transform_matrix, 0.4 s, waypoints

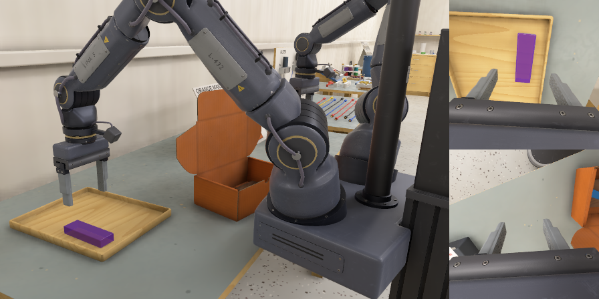R 342 -289 211, 0 0 -100, 1 100 0, 60. L 451 421 117, 0 0 -100, -21 98 0, 84. Base. Camera -296 805 462, 64 -72 -29, -74 -67 2
right matrix: -1.000 0.005 0.003 0.342 0.005 1.000 0.000 -0.289 -0.003 0.000 -1.000 0.211; gripper: 0.060
left matrix: -0.979 -0.205 -0.001 0.451 -0.205 0.979 0.001 0.421 0.000 0.002 -1.000 0.117; gripper: 0.084
base: 0.000 0.000 0.000

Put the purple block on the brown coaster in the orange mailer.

right matrix: -1.000 0.005 0.003 0.342 0.005 1.000 0.001 -0.289 -0.003 0.001 -1.000 0.211
left matrix: -0.979 -0.206 0.004 0.451 -0.206 0.979 -0.002 0.422 -0.004 -0.003 -1.000 0.055; gripper: 0.063
